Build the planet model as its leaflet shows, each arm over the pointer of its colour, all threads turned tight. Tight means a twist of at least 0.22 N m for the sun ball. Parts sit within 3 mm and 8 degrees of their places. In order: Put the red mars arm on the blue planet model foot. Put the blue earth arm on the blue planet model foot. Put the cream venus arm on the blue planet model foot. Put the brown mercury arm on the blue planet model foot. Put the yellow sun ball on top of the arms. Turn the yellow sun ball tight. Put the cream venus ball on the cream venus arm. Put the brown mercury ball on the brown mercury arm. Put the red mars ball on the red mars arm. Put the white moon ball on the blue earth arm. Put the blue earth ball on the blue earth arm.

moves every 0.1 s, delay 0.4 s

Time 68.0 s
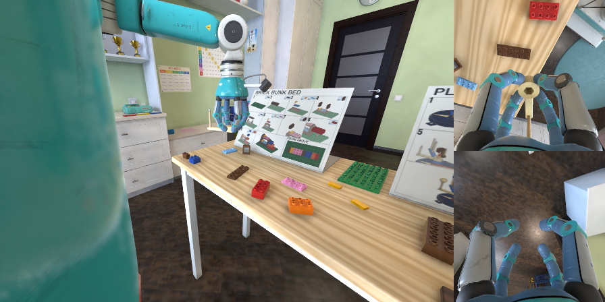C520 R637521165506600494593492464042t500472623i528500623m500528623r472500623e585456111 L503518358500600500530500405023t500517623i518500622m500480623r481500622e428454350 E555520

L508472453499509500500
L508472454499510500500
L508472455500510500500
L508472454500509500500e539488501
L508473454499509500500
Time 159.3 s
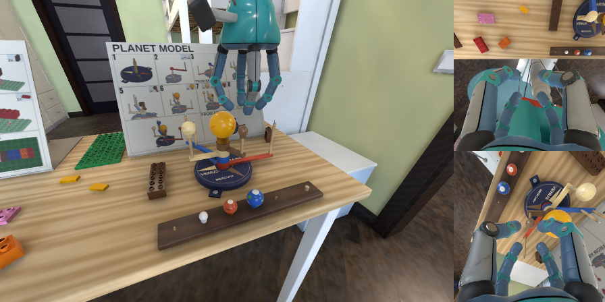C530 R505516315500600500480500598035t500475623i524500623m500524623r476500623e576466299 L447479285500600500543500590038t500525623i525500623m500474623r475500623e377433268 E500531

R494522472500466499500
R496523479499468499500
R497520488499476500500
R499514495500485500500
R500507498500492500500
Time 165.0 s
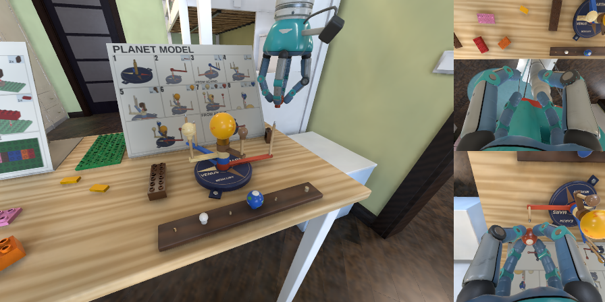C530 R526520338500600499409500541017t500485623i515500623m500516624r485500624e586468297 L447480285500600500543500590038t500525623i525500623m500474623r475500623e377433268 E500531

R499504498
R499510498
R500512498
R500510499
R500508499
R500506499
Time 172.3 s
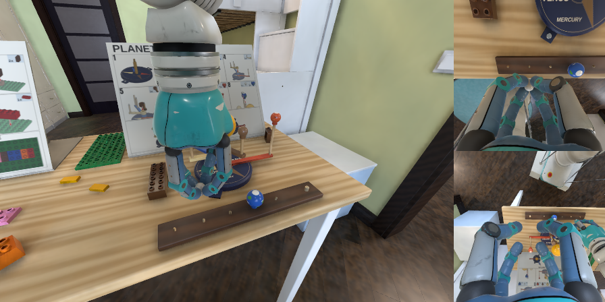C530 R547479285500600500409500541032t500477623i523500623m500523623r477500623e617444277 L489531292500600500545500589009t500511623i511500623m500489623r489500623e419457298 E500531

L487493544501519500500
L486497546500519500500
L485498547500520500500
L485498547501520500500
L485498546501519500500
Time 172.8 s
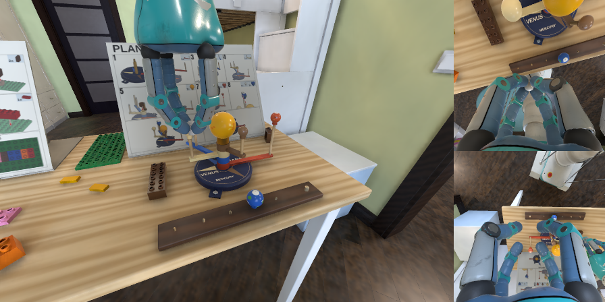C530 R547479285500600500409500541032t500477623i523500623m500523623r477500623e616444277 L486516304500600500573500569009t500511623i511500623m500489623r489500623e414453296 E500531

L486497546500519500500
L486498545500519500500
L488503538501519500500
L491508529501517500500
L495512516501513500500
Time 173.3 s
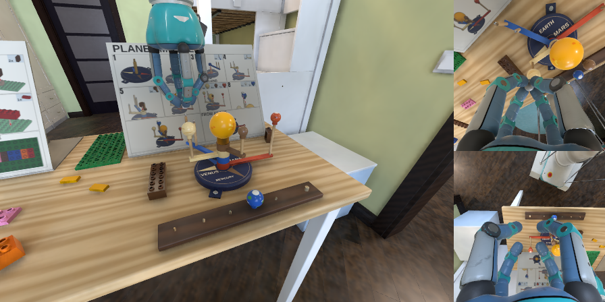C530 R547479285500600500409500541032t500477623i523500623m500523623r477500623e617444277 L478515330500600500592500539009t500511623i511500623m500489623r489500623e414457297 E500531

L498512506501508500500
L500507500501504500500
hold
L500499499
hold
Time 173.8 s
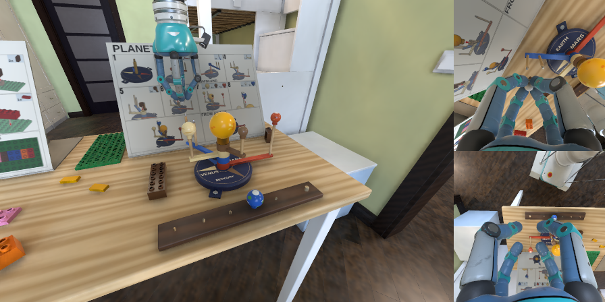C530 R547479285500600500409500541032t500477623i523500623m500523623r477500623e616444277 L473519346500600500599500511009t500511623i511500623m500489623r489500623e419462298 E500531

hold
L500502501
L501506503500500501500
L501508502
L501507500i490501495r511501494
L500506499i490501495r511501494
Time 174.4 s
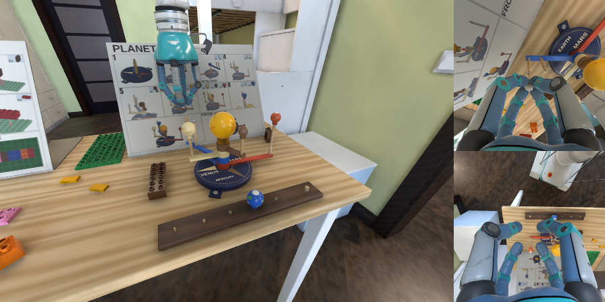C530 R547479285500600500409500541032t500477623i523500623m500523623r477500623e617444277 L473521346500600500600500509009t500511623i511500623m500489623r489500623e419463298 E500531

L500505499i490501495r510501494
Li490501495r510501495
L500500499i490501495r510501495
Li490501495r510501495
Li490501495m500509495r511501495
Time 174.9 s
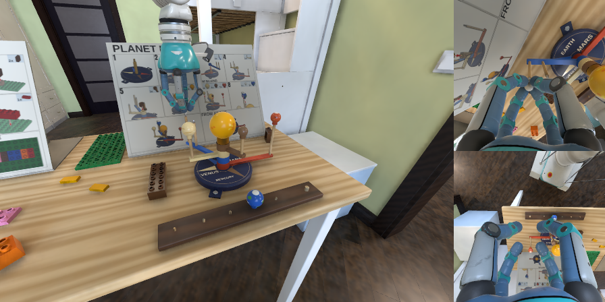C530 R547479285500600500409500541032t500477623i523500623m500523623r477500623e617444277 L473526347499600500600501509009t500511623i511500623m500489623r489500623e420465298 E500531

Lt500495497i494501497m500506497r508501496
Lt500496498i495501498m500505498r506501497
L500500499t500499499i498500499m500502499r502500499
L500501499t500501500i501500500m500499500r499500500
L500501499t500502500i502500500m500498500r498500500
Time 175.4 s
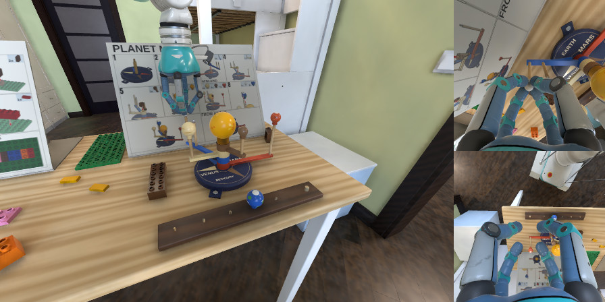C530 R547479285500600500409500541032t500477623i523500623m500523623r477500623e617444277 L473526347499600500600501509009t500511623i511500623m500489623r489500623e420465298 E500531

Lt500503500i503500500m500497500r497500500
Lt500504500i504500500m500496500r496500500
L500498499t500511500i511500500m500489500r488500500
L500493499t500512500i512500500m500487500r487500500
L500485499m500490500
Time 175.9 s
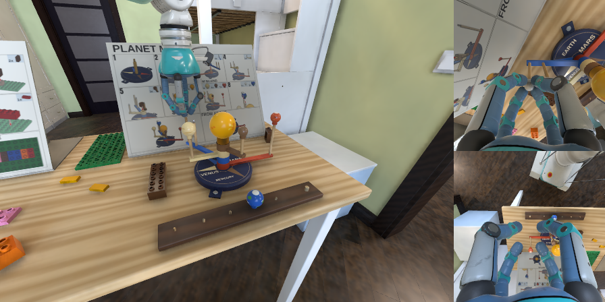C530 R547479285500600500409500541032t500477623i523500623m500523623r477500623e617444277 L473527347499600500600501509013t500513623i514500624m500487623r487500624e420466298 E500531

L500476500
L501470498
L509468488500503500500
L518471477500506500500
L525480468500508500500
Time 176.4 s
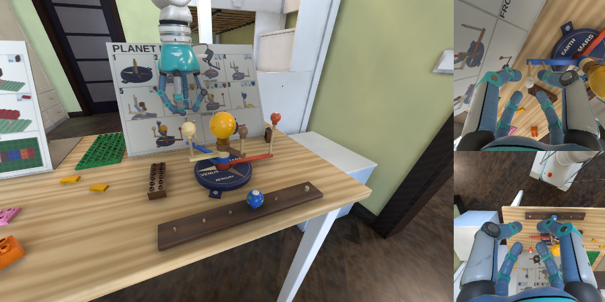C530 R547479285500600500409500541032t500477623i523500623m500523623r477500623e617444277 L473523347499600500600501509038t500526623i526500623m500474623r475500624e420463298 E500531

L530491461500510500500
L532497459500511500500
L533497458499511499500
L532497458499510499500
L532498459500510500500e520494500
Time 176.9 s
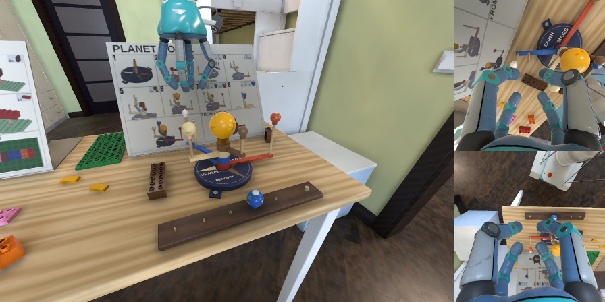C530 R547479285500600500409500541032t500477623i523500623m500523623r477500623e616444277 L481510337499600501600501499040t500527623i527500623m500473623r473500624e421456298 E500531

L532501460500510500500e524496500
L531506461500511500500e525501500
L526517465499511500500e522507500
L521528472499510499500e519515501
L513536483500510499500
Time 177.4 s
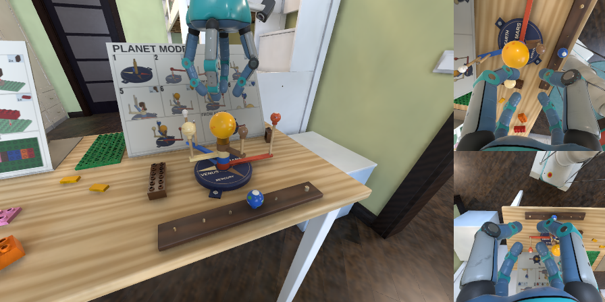C530 R547479285500600500409500541032t500477623i523500623m500523623r477500623e617444277 L499510315500600501598501479040t500527623i527500623m500473623r473500624e430454298 E500531

L505537493500509500500
L501530498500506500500
L500519499500504500500
L499509499
hold
